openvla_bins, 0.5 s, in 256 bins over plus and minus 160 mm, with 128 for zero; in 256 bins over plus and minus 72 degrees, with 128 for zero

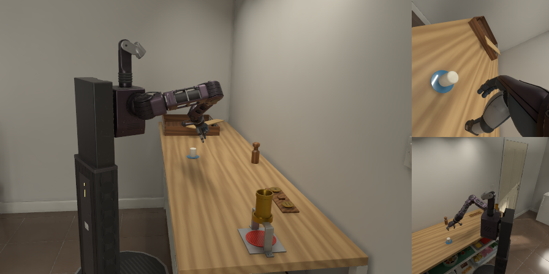R -16 11 1956, 29 93 24, 6 -27 96, 55, tips 12 6 104, 20 73 105, 5 73 105, -8 33 56, -18 33 50. Base. Camera 627, 4 -97 -25

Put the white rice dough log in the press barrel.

93 143 168 131 83 104 173 128 128 128 128 128 128 128 128 128 128 128 128 128 128 128 128 128 128
